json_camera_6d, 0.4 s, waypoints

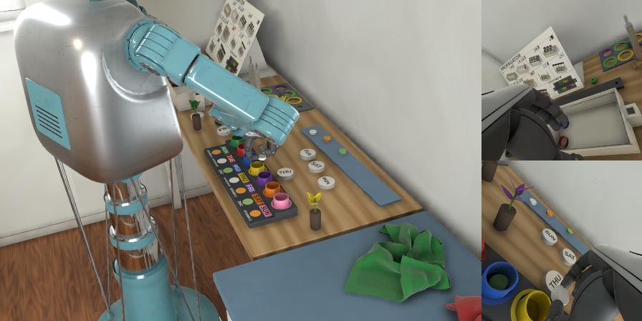R 65 -3 1751, 8 85 52, 95 -23 23, 10, tips 18 29 107, 18 64 108, 7 43 69. L -293 -408 2137, 8 85 52, -66 43 -62, 47, tips 15 -16 125, 21 -78 126, 4 -78 126. Base. Camera 983, -8 -85 -52
{"right": {"position": [0.065, -0.003, 1.751], "rotation": [-0.310, -0.473, 0.825, 0.947, -0.226, 0.226], "gripper": 0.010, "thumb": [0.018, 0.029, 0.107], "index": [0.018, 0.064, 0.108], "middle": [0.007, 0.043, 0.069]}, "left": {"position": [-0.293, -0.408, 2.137], "rotation": [0.750, 0.293, -0.594, -0.658, 0.433, -0.617], "gripper": 0.047, "thumb": [0.015, -0.016, 0.125], "index": [0.021, -0.078, 0.126], "middle": [0.004, -0.078, 0.126]}, "base": [0.000, 0.000, 0.000]}

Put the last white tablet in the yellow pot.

{"right": {"position": [0.052, 0.005, 1.762], "rotation": [-0.325, -0.468, 0.822, 0.943, -0.229, 0.242], "gripper": 0.007, "thumb": [0.017, 0.030, 0.106], "index": [0.018, 0.061, 0.107], "middle": [0.007, 0.043, 0.069]}, "left": {"position": [-0.293, -0.408, 2.137], "rotation": [0.750, 0.293, -0.594, -0.658, 0.433, -0.616], "gripper": 0.047, "thumb": [0.015, -0.015, 0.125], "index": [0.021, -0.077, 0.126], "middle": [0.004, -0.078, 0.125]}, "base": [0.000, 0.000, 0.000]}
